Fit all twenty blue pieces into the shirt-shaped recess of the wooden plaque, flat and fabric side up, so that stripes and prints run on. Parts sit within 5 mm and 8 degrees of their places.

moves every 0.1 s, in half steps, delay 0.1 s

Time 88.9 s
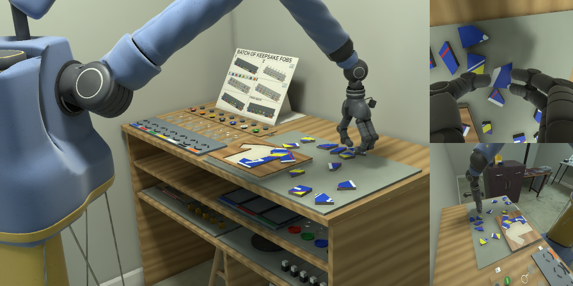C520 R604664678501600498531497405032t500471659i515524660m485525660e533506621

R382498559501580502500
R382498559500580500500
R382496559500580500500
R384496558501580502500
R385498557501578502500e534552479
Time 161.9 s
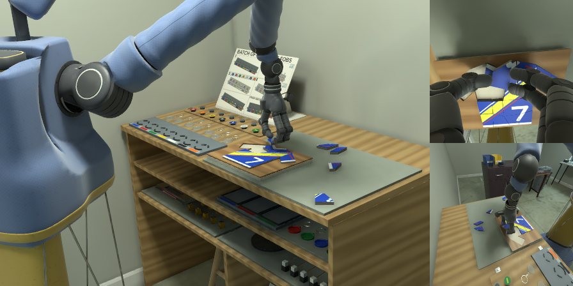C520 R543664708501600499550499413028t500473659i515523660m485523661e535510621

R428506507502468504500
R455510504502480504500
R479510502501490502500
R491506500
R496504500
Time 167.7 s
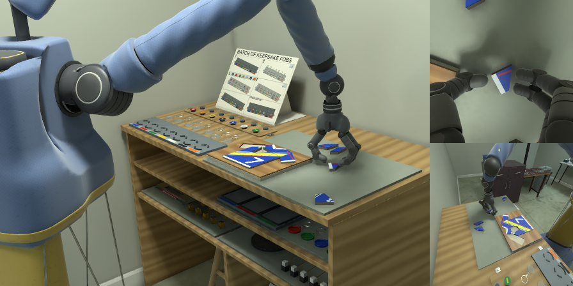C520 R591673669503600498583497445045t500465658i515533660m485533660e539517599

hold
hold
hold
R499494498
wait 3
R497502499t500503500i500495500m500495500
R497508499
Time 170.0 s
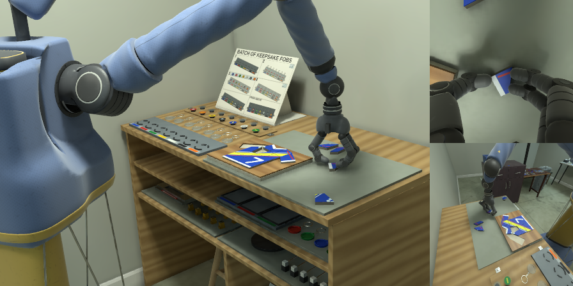C520 R591674669503600498583497444030t500472659i515524660m485524661e539517599

R493454504
R483454511
R461462529500504500500
R435472550501508502500
R415482567501510502500
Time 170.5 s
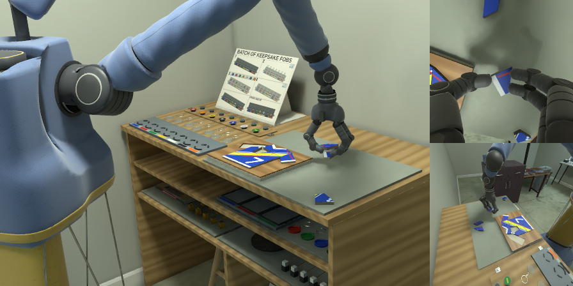C520 R585665674503600498582497443030t500472659i515524660m485524661e536512598

R404492577500512500500
R399496579501512502500
R397498580501512502500
R399496579501512502500
R399496579502512504500
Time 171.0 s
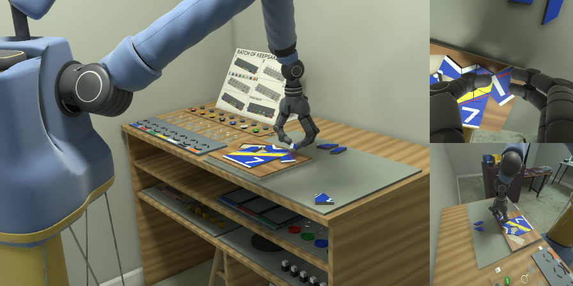C520 R560664694502600498575497434030t500472659i515524660m485524661e535509610

R399496579504512503500
R399496579504512503500
R399498579504512503500
R404500577502510504500e511530559
R418502565501508502500e518538549
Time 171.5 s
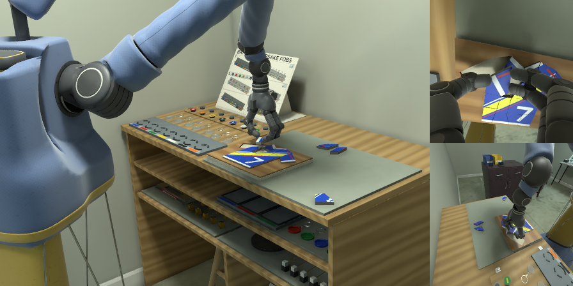C520 R533664716501600499568498426030t500472659i515524660m485524661e533508629

R438506546503508501500e510526542
R462508528
R479510512504502503500
R493506504
R497504499
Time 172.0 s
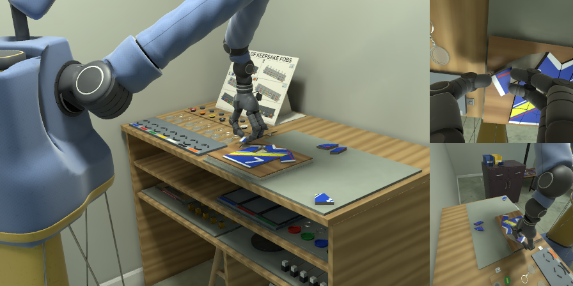C520 R522667725500600500564500423030t500472659i515524660m485524661e535512639

R497500499500500500500
hold
hold
hold
hold
hold
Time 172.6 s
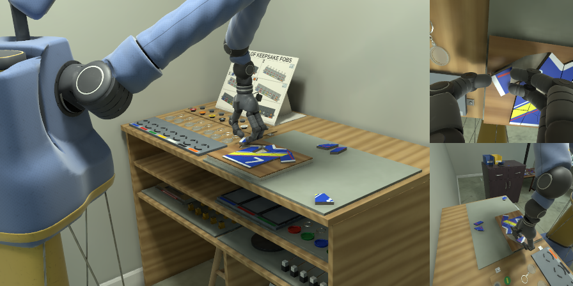C520 R522667725500600500564500423030t500472659i515524660m485524661e535513639

R499498498
hold
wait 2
R496500497
R496504497
R496506497500502500500
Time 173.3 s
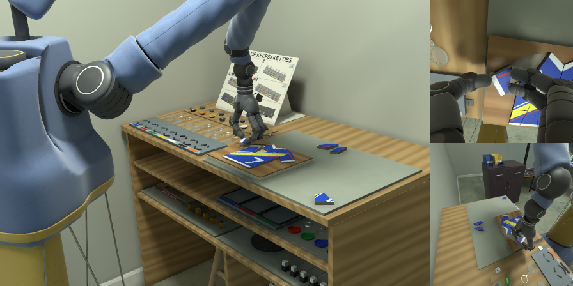C520 R522668725500600500564500423030t500472659i515524660m485524661e535513639

R497506499
R497506499
R497506499
R497504499
R496502500500498500500
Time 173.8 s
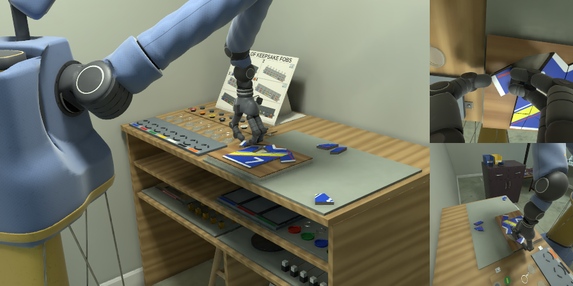C520 R522670725499600500563500423030t500472659i515524660m485524661e536515640

R496502500
hold
R497498499
R497498499
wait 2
Rt500502499i500498499m500498499
R497494499t500499500i500499500m500499500
R497488499t500498500i500502500m500502500
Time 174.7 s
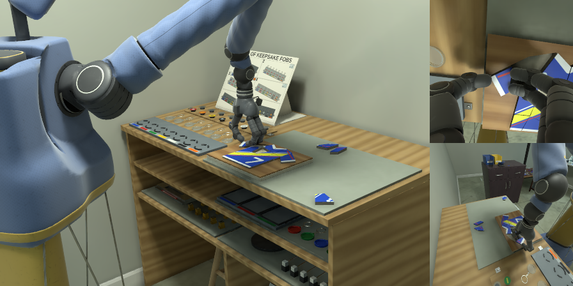C520 R522671725499600500564500423030t500472659i515524660m485524660e536515641

R497482499t500497500i500503500m500503500
R497478495500504500500t500494500i500508500m500508500
R501478488500512500500t500492502i500511502m500511502
R509482469499534498500
R518486451499558498500t500497501i500505501m500505501
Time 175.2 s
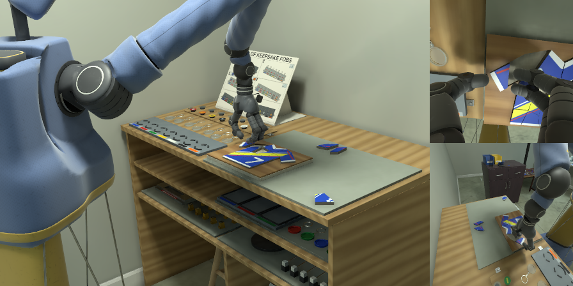C520 R522667724500600500559500419046t500464660i515533661m485533662e536514635

R525490434500578500500
R527494424500590500500
R527496420497594499500e531544404
R528498421497596499500e527548406
R528498421497596499500e521548403
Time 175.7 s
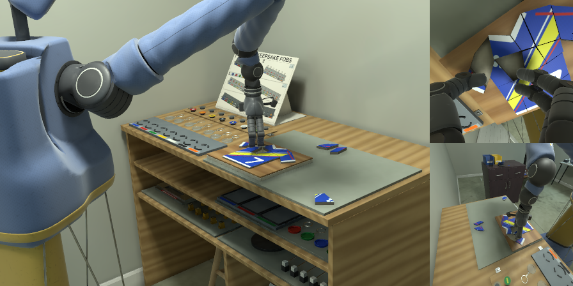C520 R530666705499600500486500401051t500462660i515536662m485535662e543523610

R530498420497594499500e516550403
R528496421497592499500e512554403
R527496424497590499500e508558409
R524498432496580500500e506556419
R522498442496570500500e502546432
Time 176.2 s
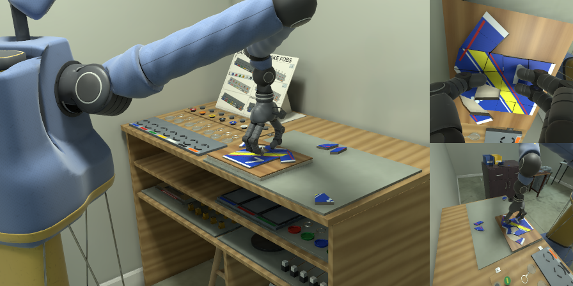C520 R538666684499600501416499446051t500462660i515536662m485536662e546538582

R521496447497566499500e486498453
R520496441497570499500e464432473
R523494433497578499500e445384489
R524494428497584499500e448408477
R527494424500588500500e462462450
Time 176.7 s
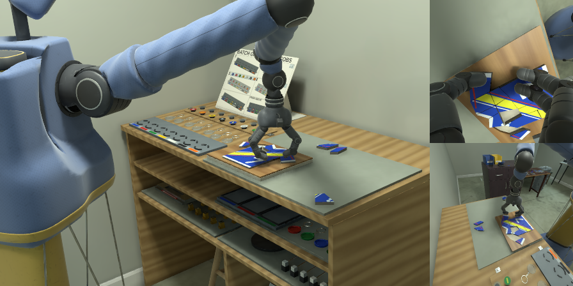C520 R543666671498600500400498503051t500462660i515536662m485536662e539527575

R531498422501590502500e470494430
R531498420500594500500e471500432
R530496420500594500500e468496440
R526494422500594500500e466490445
R526496422498594501500
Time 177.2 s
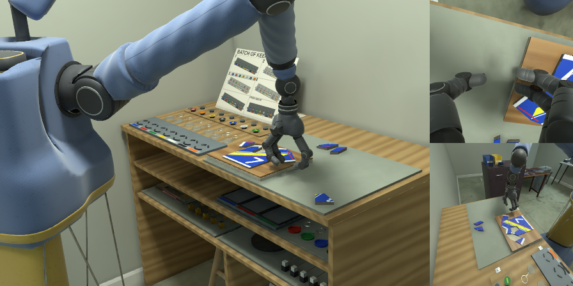C520 R553666648499600503443497582051t500462660i515536662m485536662e527519555

R528498421497596499500
R531496420499596498500
R529496419499594498500
R527496420500594500500
R528498421500596500500
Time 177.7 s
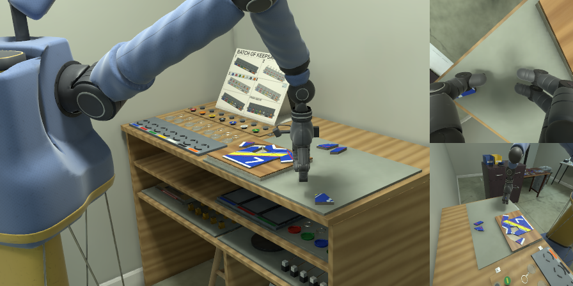C520 R561666626501600503528497596051t500462660i515536662m485536662e517517542

R529498423499594498500
R528500421497592499500
R523504430497584499500
R520512445499568498500
R513518462499546498500
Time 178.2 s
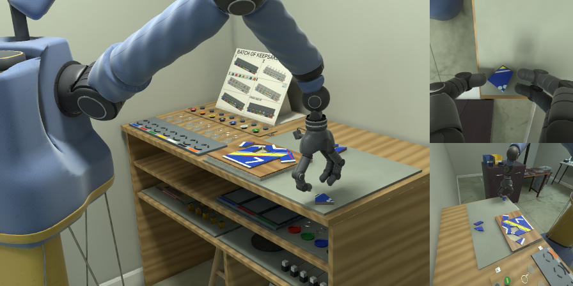C520 R569667607503600501590497544051t500462660i515536662m485536662e511518533

R505522479500524500500e510528488
R501520493500510500500e515532490
R499516498e514524497
R497508499e511512504
R498502501e508508503
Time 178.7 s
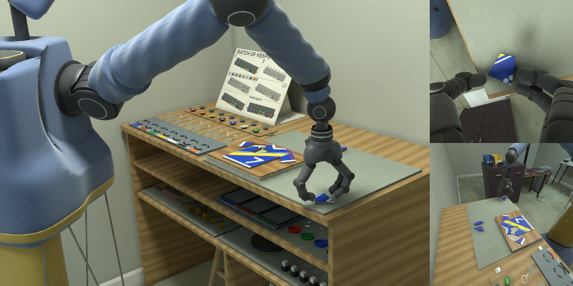C520 R570673602503600501596497529051t500462660i515536662m485536662e512523531

Re508510503
hold
hold
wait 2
R496496502
hold
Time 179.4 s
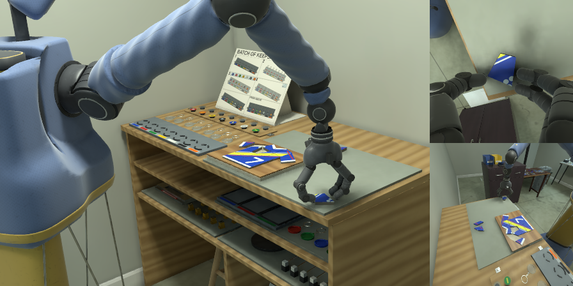C520 R570673603503600501596497529051t500462660i515536662m485536662e512523531

R498496501
hold
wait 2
R497500499
R498504496500502500500
R499508498
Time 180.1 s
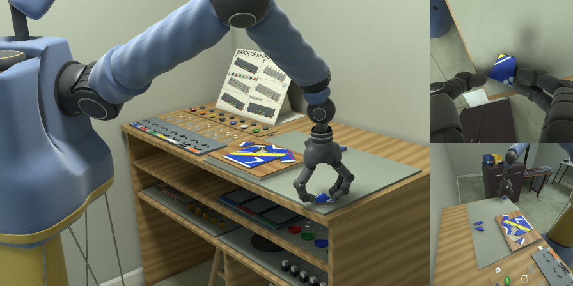C520 R570673603503600501596497529051t500462660i515536662m485536662e512523531

R499508498
R497504499
hold
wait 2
Rt500506498i500495498m500495498
R496498502
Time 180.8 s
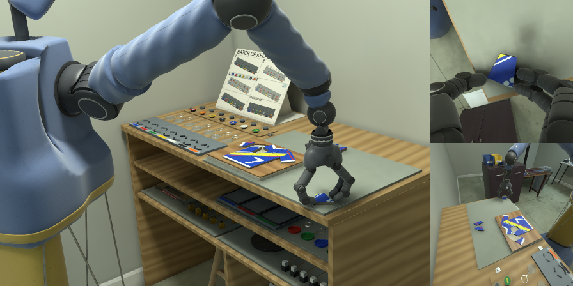C520 R570675602503600501596497528051t500462660i515536662m485536662e513524531

hold
Rt500497500m500499499
Rt500498500m500498499
Rt500501500i500497499m500497499
Rt500502500
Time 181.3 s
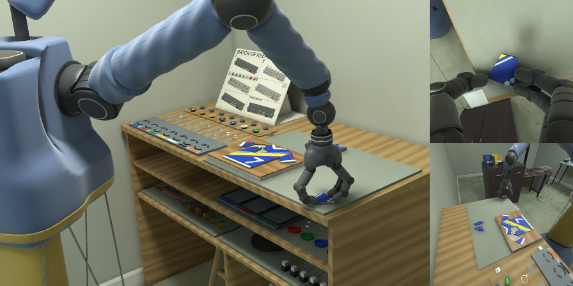C520 R570675603503600501596497528043t500466659i515531660m485531660e513524531

Rt500502499
Rt500503499i500496500m500496500
hold
R497496499
R497484499
R496468502499498498500i500497499m500497499
R496454506499496498500
R492452515500490500500
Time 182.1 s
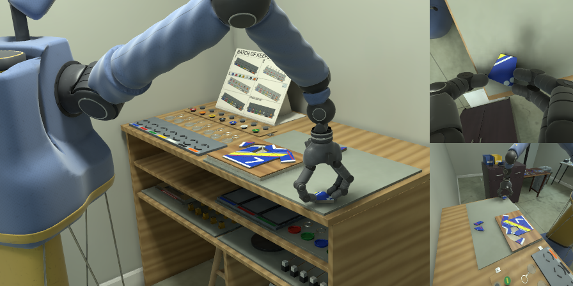C520 R570671603504600501596496529041t500466659i515530660m485530660e511521531

R485462541501476502500
R477472570501460502500
R468484594498446501500
R464494607498436501500
R460498613500432500500
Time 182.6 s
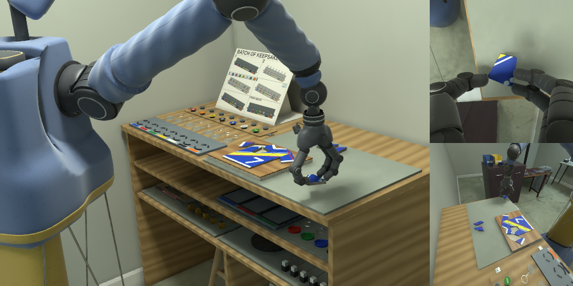C520 R565664619503600501581497559041t500466659i515530660m485530660e517522538

R460498613501434502500
R460498613501434502500
R461498611498434501500
R463498601500440500500e560552562
R466498593500446500500e554552558
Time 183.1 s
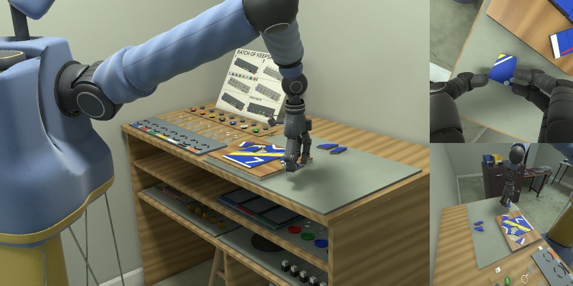C520 R555664649501600501531499595041t500466659i515530660m485530660e533534553

R471496577500454500500
R478496560500466500500
R483496546501474502500
R482498540501476502500e528552524
R484498539500476500500e528552524
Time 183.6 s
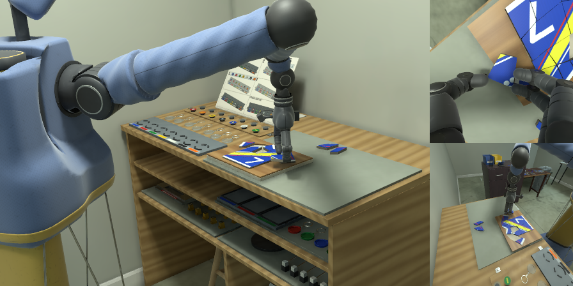C520 R549664666500600501499499600041t500466659i515530660m485530660e541542563

R485498541500476500500
R485496541500476500500
R485496541500476500500e507472546
R485496541502476499500e497444553
R484496539502476499500e491432558
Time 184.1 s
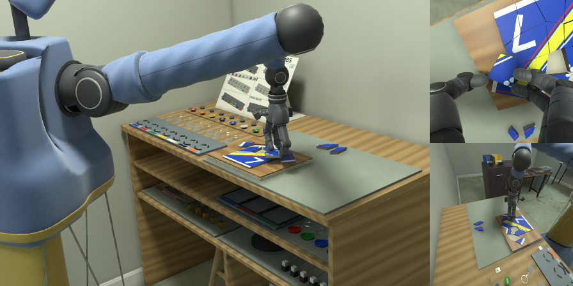C520 R545664678500600500474500597041t500466659i515530660m485530660e546541577

R484496539502476499500e492444555
R483494546502472499500
R478496560501464502500
R474498573501458502500
R472502574502456499500
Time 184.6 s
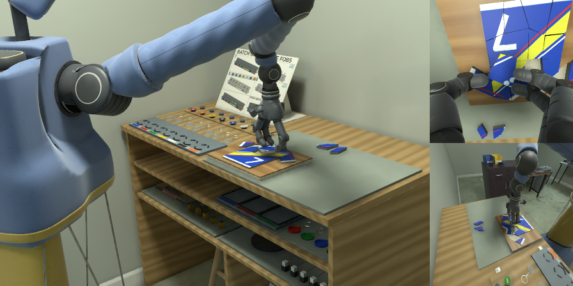C520 R541664692500600499448500585041t500466659i515530660m485530660e544527598

R475504566502460499500
R481506547503470501500
R488508526503484501500
R495506507503494501500
R497504499
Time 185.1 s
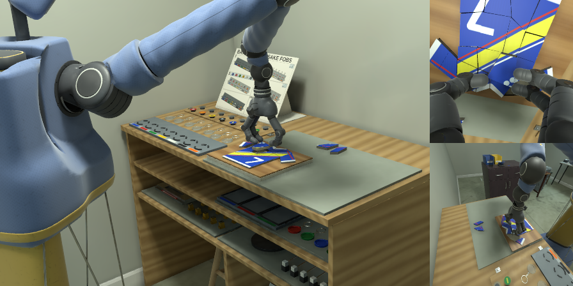C520 R536667705500600500427500569041t500466659i515530660m485530660e543523612

hold
hold
R498498501
hold
R498500501500502500500
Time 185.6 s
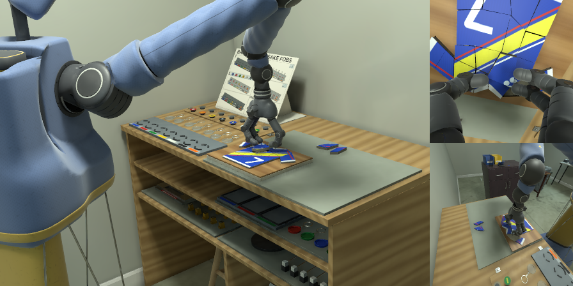C520 R536667705500600500427500568041t500466659i515530660m485530660e544523612

R498504501
R498506501
R497508499
R497508499
R496506497
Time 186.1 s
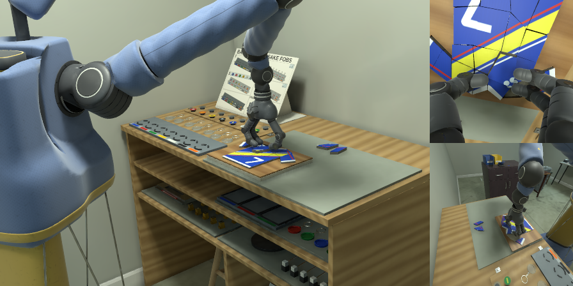C520 R536670706500600500428500569041t500466659i515530660m485530660e544525614

hold
hold
R497498499
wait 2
Rt500502499i500498499
R497494499t500501500i500499500m500499500
